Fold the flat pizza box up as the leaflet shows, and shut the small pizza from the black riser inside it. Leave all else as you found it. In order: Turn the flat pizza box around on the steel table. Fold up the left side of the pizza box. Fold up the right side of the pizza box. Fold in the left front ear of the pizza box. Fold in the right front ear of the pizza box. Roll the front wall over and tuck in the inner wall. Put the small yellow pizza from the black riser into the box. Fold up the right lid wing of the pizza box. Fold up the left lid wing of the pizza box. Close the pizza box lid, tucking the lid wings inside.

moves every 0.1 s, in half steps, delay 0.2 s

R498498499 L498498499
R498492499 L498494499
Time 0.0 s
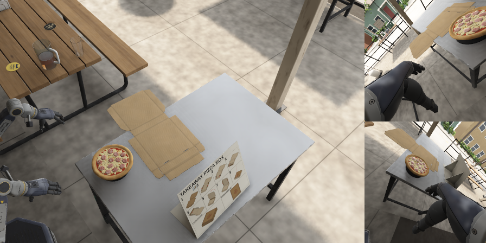C552 R359827404500600500585500553096t515488623i521606624m504606625r487607622l472604602e342815322 L336840508500600500416500446096t515512623i521394624m504394625r487393622l472396602e261838466

R498480499e502482501 L498480499e502482501
R497466501e500466500 L497464501e500464500
R496460500e496458498 L497460501e498458499
R496468500e498468499 L496470500e498466499
L496486498
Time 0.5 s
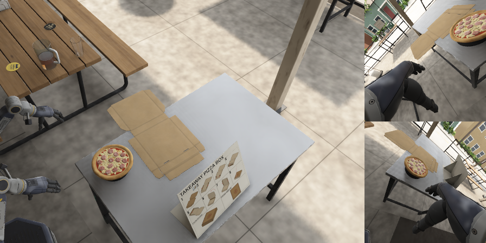C552 R359822404500600500585500553096t515488623i521606624m504606625r487607622l472604602e342811322 L336834508500600500416500446096t515512623i521394624m504394625r487393622l472396602e262834466

hold
hold
hold
hold
hold
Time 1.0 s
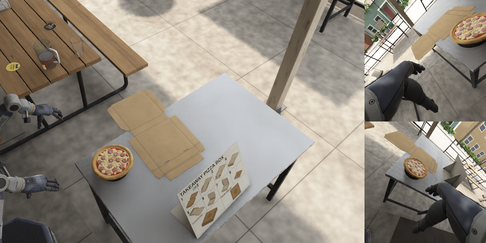C552 R359819404500600500585500553096t515488623i521606624m504606625r487607622l472604602e342807322 L336832508500600500416500446096t515512623i521394624m504394625r487393622l472396602e261830466

Li499500500m500505500r500501500
R498498499 L497498501i497500500m500529496r500518501l500505503
R498498499 Li495500500m501554477r501547490l503533506
Li495500500m502553460r502563461l507560489
Lm502532455r502546449l507558460
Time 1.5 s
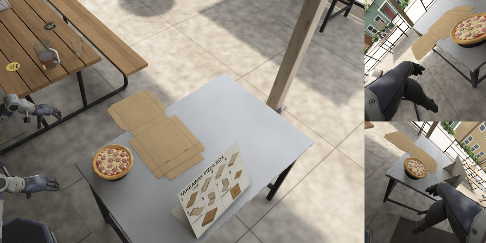C552 R359819404500600500585500553096t515488623i521606624m504606625r487607622l472604602e342806322 L336832508500600500416500446094t515512623i519394624m504412624r487404623l472399604e261829466

Lm501511470r501519456l502531454
Lr501503480l501507471
Lr501500494l500499489
Lr501500498l501500496
Rm500499500 Lr500500498l500499497
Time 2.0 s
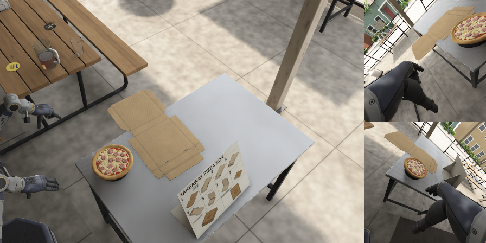C552 R359819404500600500585500553096t515488623i521606624m504606625r487607622l472604602e342806322 L336832508500600500416500446072t515512623i515395624m506456575r490460568l478461564e261829466

Ri498500500m500488501r500494501l500499500 Ll501500498
Ri496500500m500457488r500467498l502482507
Ri495500500m502442464r502438474l505451500
Rm502455454r502444453l507437475
Ri498500500m502479464r503468451l505455455
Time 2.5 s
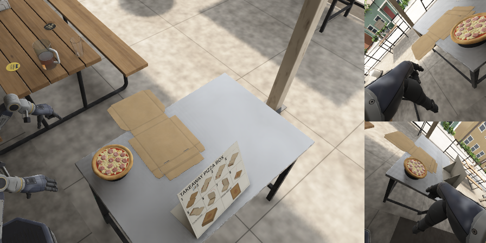C552 R359819404500600500585500553088t515488623i518605624m504577621r487586622l473594607e342806322 L336832508500600500416500446072t515512623i515395624m506456575r490460566l479461560e262829466

Rm501495484r502492471l503483458
Rm500498493r500499490l500499479
Rm500500496l501500496
R498500499t500502501i500498501m500500497r500501496l501500497 L497500496t500498501i500502501
R515506501498492499500t500505502i500495502m500500498 L495502470502512501500
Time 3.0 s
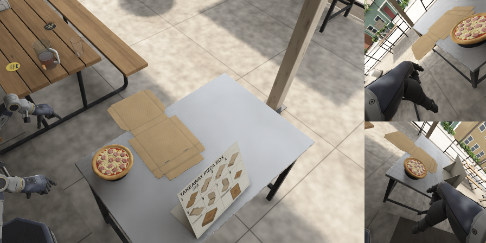C552 R359819404500600500585500553072t515488623i516605624m506544576r490540570l478539562e342806322 L336832508500600500416500446072t515512623i515395624m506456575r490460566l479461560e262829466

R536516501496480498500t500501500i500499500m500500499 L494506438504526502500i500504501
R548520498495476497500t500506501i500496501 L491508421504534502500t500497501
R551520497496476498500t499502500i499499500 L490508416504536505500t500496501i500503501
R550520499496474498500t500506502i500498501 L491508417504534505500t500494501i500505501m500500499
R549520501496474498500t500502500i500503499 L492508419503534504500t500499500i500503500
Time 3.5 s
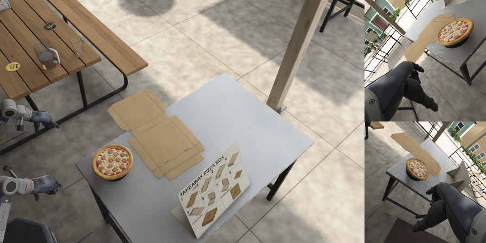C552 R367822404501600497576501565063t515493624i516598626m506544574r490540566l479539559e340806319 L334833495498600503407500464067t515509624i515399625m506456575r490460566l479461560e258832462

R550520503495476497500t500505501i500501500e508484493 L490510418503534504500t500497501i500504501
R548520502495476497500t500515501i500489502m500500498r500500497l500501498 L490510418503534504500t500486502i500514502m500500498r500499498l500499498
R548520502496474498500t500502499i500497499m500500501r500500499l500501500 L490508418503536504500t500496500i500502500m500500501r500499500l500499500
R549520501496474498500t500506501i500493501m500500499r500500499l500500499 L490508420504536502500t500493501i500507501m500500499r500500499l500500499
R549520501495476497500t500494499i500508498m500500501r500500501l500500501 L490510418504534502500t500508498i500492498m500500501r500500501l500500501
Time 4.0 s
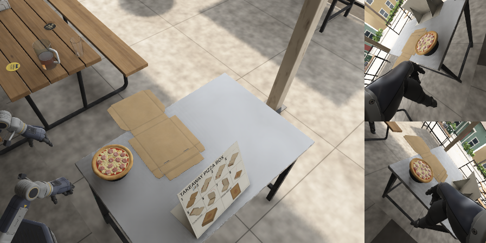C552 R382828404503600493559504581050t515503626i515593627m506544573r490540565l479539558e341802317 L333836472496600508400497496051t515499626i515410627m506456573r490460565l479461559e253834457

R548520502495476497500t500500499i500500499r500500501 L490510418503534504500t500502499i500499499
R548520502496474498500t500498499i500501499l500500501 L490510420504534505500r500500501
R546520502496474498500t500501499i500498499 L490508420504534505500t500498499i500502499
R547520500495476497500t500502498i500497499 L490508420503534504500t500497499i500503498
R549518501495476497500t500504496i500496498e525482522 L490508420503534504500t500496499i500504496
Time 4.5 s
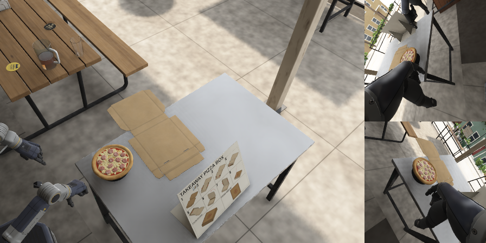C552 R396834404506599489538508592052t515502625i515593626m506544574r490540566l479539559e346799320 L330839450497599513404493528054t515501625i515408626m506456574r490460566l478461559e250835453

R548518502496474498500t500504495i500494495e525482526 L490510418503534504500t500495497i500504494
R546520502495474497500t500507501i500492501m500500499r500500499e524484533 L490508418504534502500t500492497i500504500
R546520502495474497500t500499501i499500500m500500501r500500501e524486537 L490508420504534502500t500486500i500512501m500500498r500500498l500500498
R546520502495476497500t500502496i500498494r500500501e524486541 L489510422503534504500t500500498i500502496m500500501r500500501l501500500
R531512500497484496500t500507497i500495499m500499500r500500499 L491506448501524503500t500500495i500500495m500500501r500500501
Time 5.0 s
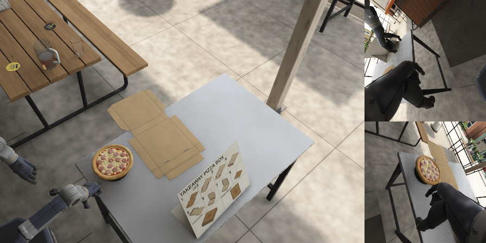C552 R410840404511598486515512598041t515508622i515585624m506544574r490540566l479539559e352795327 L328841428498598518419488557042t516492622i515414622m506456574r490460566l478461559e252835452

Rt500500497i500502499r500500499 L496500482t500494499i500505499m501500500r500500499l501500500
R497498501t500502499i500499500 L496498498t499503499i499498498m501500500r499500500l500500501
R496498500500500500500t500511498i501488496m500500498r500500498l500500498 Lt499500498i500500499r499500500
R496498500t500500497i500499496m500501501r500500501l501500500 Lt500493496i501506497m500500498r500500499l500500499
Rt500506498i500495500m500501499r500500499l500500499 L497500501t501480495i502518496m500500497r500500497l500500497
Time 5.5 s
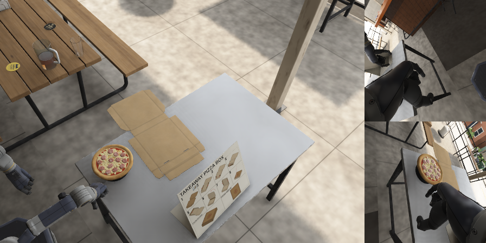C552 R416843404513598486505513599037t516511619i515583621m506543574r490540565l479539559e356793332 L327842419499598519428486568035t515488621i515420618m507456574r490460565l479461559e254835452

Rt500491499i499509499m500500501r500500502l500500501 Lt500503498i500497500m499500501r501500500l500501500
Rt500499500i500500499r500500501 Lt500503501i500497500m500500501r500499500l501500500
R496496500t500505500i501494497m500500498r500501498l500500498 Lt500514499i499486501m500500502r500500502l500500502
Rt497498499i500503498m500500501r499500500l500500501 L495498502m500500501
Rt499496499r500500501 Lt499506498l500500501
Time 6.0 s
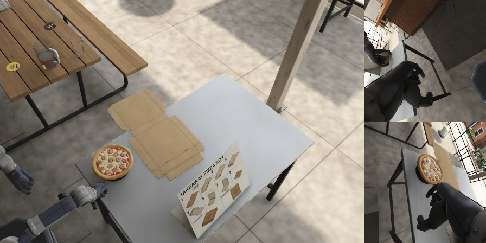C552 R416843404513598486505513599035t515512617i515581618m506543574r490540566l478539559e356793333 L327843419499598519428486568030t515484617i516422617m506456573r490460565l479461559e254835452

Rt500493499i499507500
Lt500501500
hold
B502502498
B504506496
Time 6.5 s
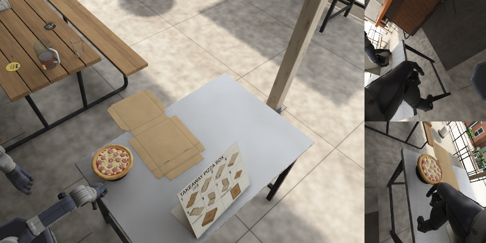C552 R416843404513598486505513599039t515509616i515584617m506543575r490540566l478539560e356793332 L327842419499598519428487568040t515491616i515416617m506456574r490460566l479461560e254835452

R496498503 B506509494
B507512492
B510515490
B512519488
B514522486
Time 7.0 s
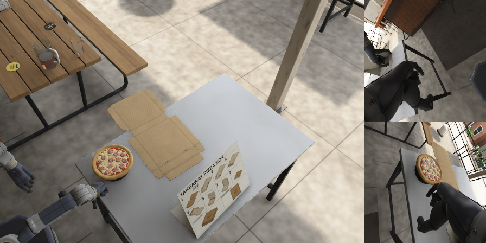C552 R416843406513598486507513599040t515509616i515584617m506543575r490540566l478539560e355793335 L328843422500598519429486569039t515491616i515416617m506456574r490460566l479461560e255835456

B516524484
B519527482
B520530480
B522533478
B524536476
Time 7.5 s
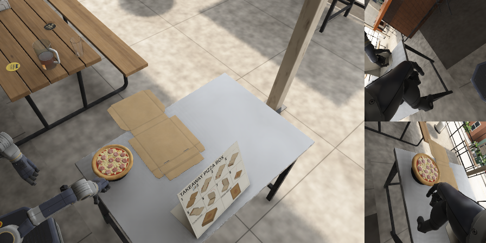C552 R417843411512598485513513598040t515509616i515584617m506543575r490540566l478539560e352793344 L330842433501598519433486573039t515491616i515416617m506456574r490460566l479461560e259835470

B526538474
B528541472
B529543471
B531545470
B532547468
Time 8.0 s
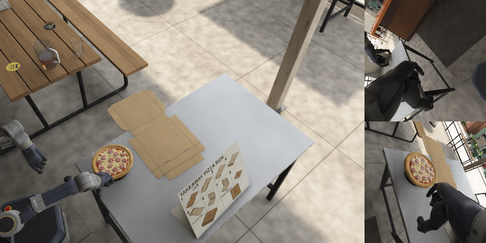C552 R420842419510598484523513596040t515509616i515584617m506543575r490540566l478539560e348793358 L335842450503598519441486579039t515491616i515416617m506456574r490460566l479461560e268835492

B534550467
B535551466
B536553464
B537555463
B539556462
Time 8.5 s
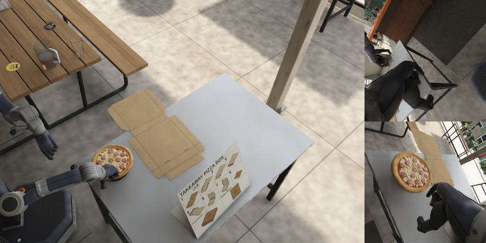C552 R425842430508598483535513593040t515509616i515584617m506543575r490540566l478539560e346793378 L345842471505598518451487586039t515491616i515416617m506456574r490460566l479461560e283835521

B540557461
B541558460
B541559460
B542560460
B542561459
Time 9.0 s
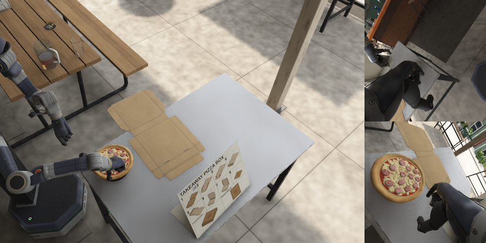C552 R432843441506598482548513587040t515509616i515584617m506543575r490540566l478539560e346793401 L359842493508598517465487593039t515491616i515416617m506456574r490460566l479461560e305835551

B543561458
B543562458
B543562458
B543562458
B543562458
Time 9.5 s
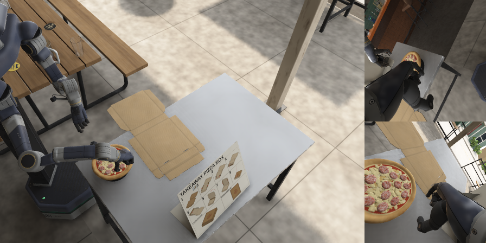C552 R441843451503598481561513578040t515509616i515584617m506543575r490540566l478539560e350793425 L377842515510598516480486597039t515491616i515416617m506456574r490460566l479461560e333835581

B543561458
B543561459
B542561459
B541560459
B541558460
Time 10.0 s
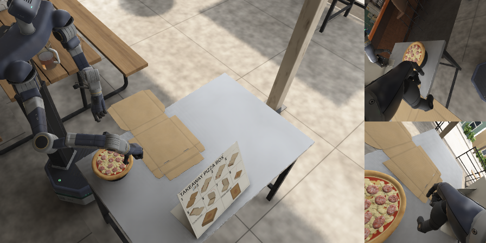C552 R452843461500598481573513567040t515509616i515584617m506543575r490540566l478539560e358793449 L399842533513598514495486599040t515491616i515416617m506456574r490460566l479461560e366835605

B540557461
B539556462
B538555463
B537554464
B536552465
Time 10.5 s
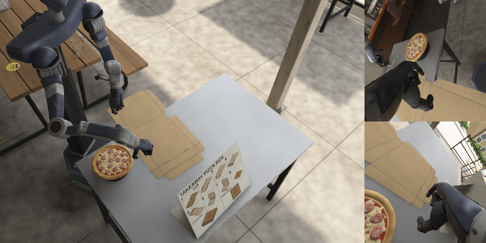C552 R464843467497598481582513555040t515509616i515584617m506543575r490540566l478539560e369793470 L422842547515598512510487599040t515491616i515416617m506456574r490460566l479461560e401835624

B534550466
B533548467
B531546469
B530544471
B528542472
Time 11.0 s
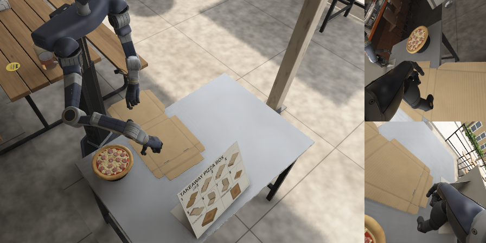C552 R474842472494598482589513544040t515509616i515584617m506543575r490540566l478539560e381793488 L444842556516598510523487596040t515491616i515416617m506456574r490460566l479461560e433835635

B527539474
B525536476
B523534477
B521532479
B519528481
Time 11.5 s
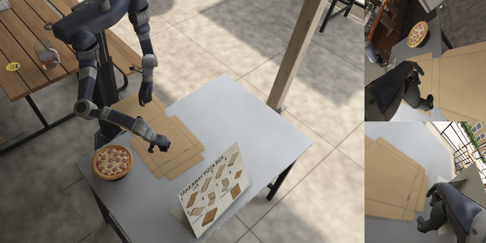C552 R483843474492598482593513535040t515509616i515584617m506543575r490540566l478539560e392793500 L461842562517598508533487594040t515491616i515416617m506456574r490460566l479461560e460835641

B517525483
B515523485
B512520487
B510516489
B509513491
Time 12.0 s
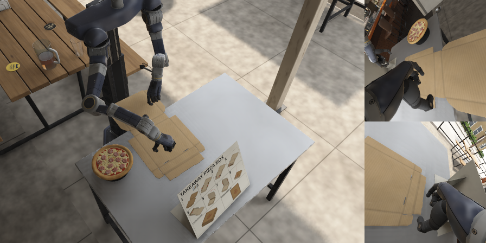C552 R489843475491598483595513529040t515509616i515584617m506543575r490540566l478539560e401793507 L473842564518598507539487591040t515491616i515416617m506456574r490460566l479461560e478835644

B507510493
B504507495
hold
hold
hold
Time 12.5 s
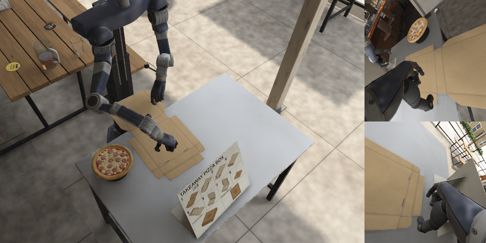C552 R491843476491598483596514526040t515509616i515584617m506543575r490540566l478539560e404793511 L478843565518598507542487590040t515491616i515416617m506456574r490460566l479461560e486835644

hold
hold
hold
hold
hold
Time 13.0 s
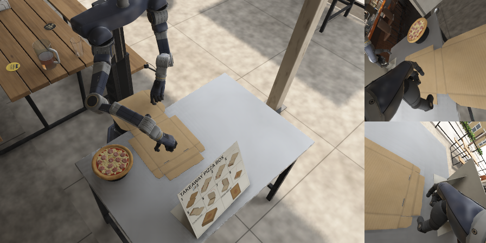C552 R491843476491598483596513526040t515509616i515584617m506543575r490540566l478539560e404793511 L477842565518598507542486590040t515491616i515416617m506456574r490460566l479461560e486835644

hold
R499538502 L499538502
R502578501 L501578498
R504594502 L503594499
R503592499 L503594499
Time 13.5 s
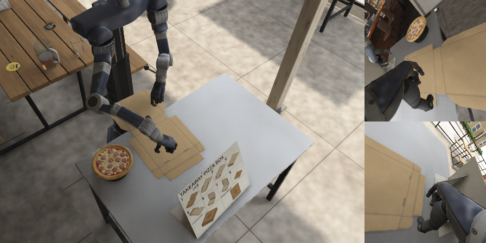C552 R491849476491598484596513526040t515509616i515584617m506543575r490540566l478539560e405794511 L477848565518598507542486590040t515491616i515416617m506456574r490460566l479461560e485835646

R501592498e523526516 L500594500
R502586501 L500588500499500497500
R499560502 L502562501
R501534503 L501536503
R501522503 L499522502
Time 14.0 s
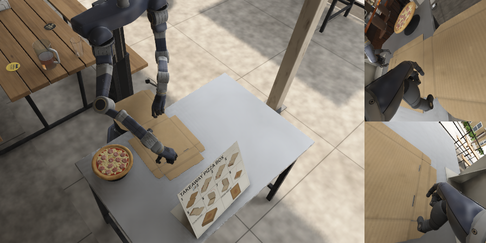C552 R492873475490598484596514526040t515509616i515584617m506543575r490540566l478539560e411803516 L478873564519598507542485590040t515491616i515416617m506456574r490460566l479461560e478837656

R498518504 L498520504
R498510504 L499512502
L501504503
hold
Li500499500
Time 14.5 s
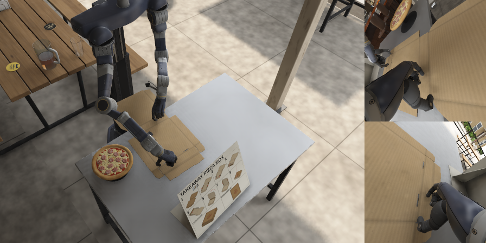C552 R492879475491598483596513526040t515509616i515584617m506543575r490540566l478539560e413806518 L478879563519598507541486590039t515491616i515416617m506456574r490460566l479461560e477837658

hold
R499502502 L499504502
R499506502 L499508502
R499506502499500502500
Ri500501500
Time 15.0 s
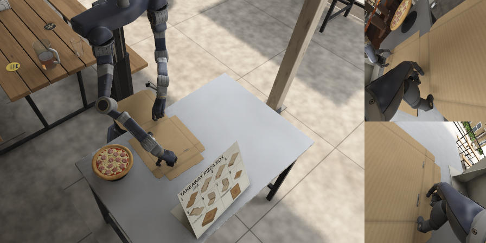C552 R492879475491598483596513526039t515509616i515584616m506543575r490540566l478539560e413806518 L478879563519598506541486590039t515491616i515417616m506456574r490460566l479461560e477837658

hold
hold
R495504502i500502501 L509506509i500498501
R491504504 L521504516
R486504506499498502500i500502501 L537506524503498499500
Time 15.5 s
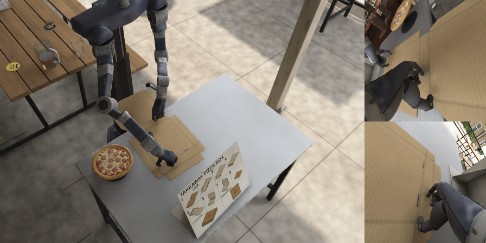C552 R492879475491598483596513526039t515509616i515583616m506543575r490540566l478539560e414806518 L478879563518598506542487590039t515491616i515416616m506456574r490460566l479461560e477837658

R482504509499496502500i501501501 L547506527503496499500
R479506514501494503500 L556506531
R476506517501494503500i502498501 L564506533503496499500i500502501
R474506520 L568506533
R472506524501496503500i502497501 L572506531503496499500i500503501
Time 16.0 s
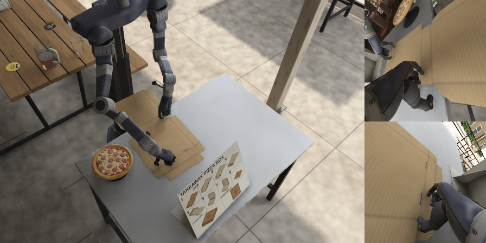C552 R489879476492598483595513529041t515509616i514587616m506543575r490540566l478539560e410807519 L489879569518598506540487591041t515491616i515414616m506456574r490460566l479461560e475838661

R473506526501494503500e470506505 L571506528
R474504529500492504500 L569502522503496499500
R474504534i502498500 L570500518
R474506538501494503500 L570500516i499497500
R474504541501494503500 L570502514500496500500
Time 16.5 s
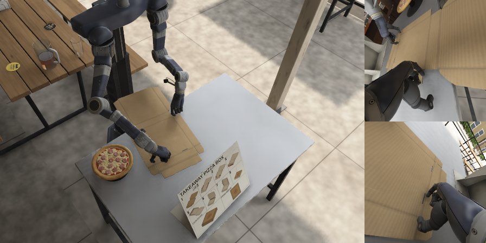C552 R483879482492598482594513533040t515509616i515584617m506543575r490540566l478539560e401809521 L508880575518598507537487592038t515491616i516419617m506456574r490460566l479461560e475838661

R475504543501494503500 L569502511i499496500
R479504545501494503500i501501501 L566500507501496498500i499495501
R480504548501494503500i501502501 L563500504501496498500
R480504551502494501500i500503501e473510518 L562502503
R481504553502494501500i500504501 L561502500500496500500
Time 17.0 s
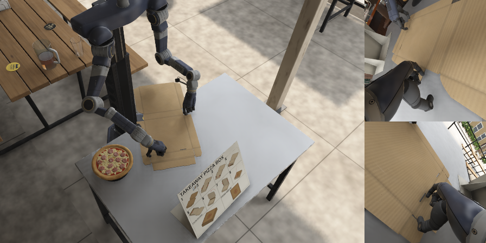C552 R477879492493598482592513537038t515509616i516581616m506543575r490540566l478539560e393813526 L526879578518598508535486593039t515491616i515417616m506456574r490460566l479461560e481837656

R485504555501492503500 L557502498i500496500
R487504556i501505501 L554502496
R490504554501494503500 L547502495503498499500
R491504547 L539502495
R495504531i501506500 L522502496500498500500
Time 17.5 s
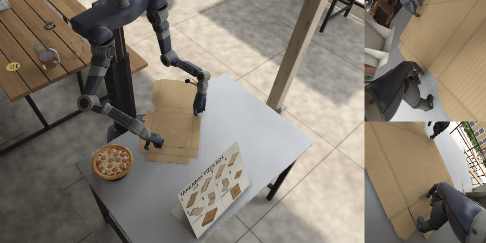C552 R473879504494598481590513541039t515509616i515582616m506543575r490540566l478539560e385817532 L542880577517598508533487594040t515491616i515416616m506456574r490460566l479461560e490835650

Li500496500
Ri501506500
hold
R499500506i501506501 L497498501
R498482508 L497480501
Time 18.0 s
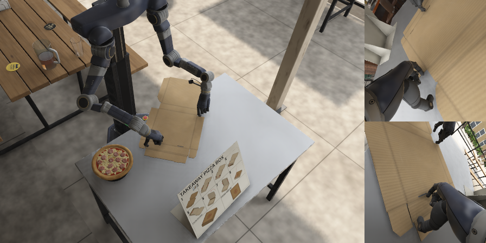C552 R472879508494598481590513542039t515509616i515583616m506543575r490540566l478539560e383818534 L546880576517598508532487594040t515491616i515416616m506456574r490460566l479461560e494833648

R503466504i501506501 L489462503i500497501
R528470485500502500500i500499500 L452468511i500502501
R553484471500506500500i499496500e550478456 L410484521i500503500
R563492465500510500500 L392492525
R566492464500510500500 L390494526500498500500
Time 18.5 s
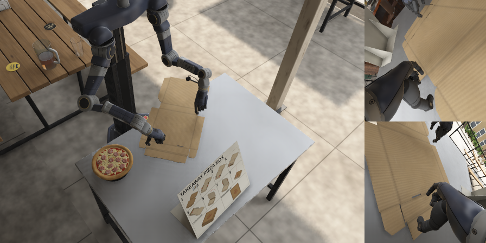C552 R477874506493598482590514541042t515509616i516588617m506543575r490540566l478539560e385817532 L539874577517598508532486594041t515491616i515413617m506456574r490460566l479461560e492834649

R568492465498510499500 L391496527i500501500
R568492465498510499500 L392494525
R566492464498510499500 L392494525
R566492464498508499500 L392494525
R567492462498508499500e576468483 L392494525
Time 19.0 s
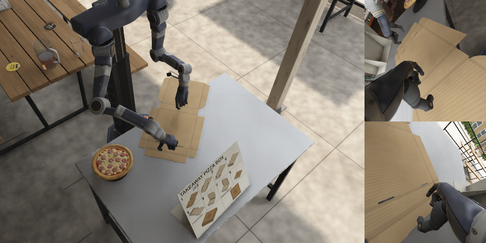C552 R495872496491598483594514532040t515509616i515585617m506543575r490540566l478539560e403811522 L509872584518598508531486594040t515491616i515416616m506456574r490460566l479461560e472838663

R566496464498508499500e580466490 L393498524500498500500
R563510465498506499500 L398514524
R556526470 L409528523
R532536485 L445536514
R508538497 L481536506
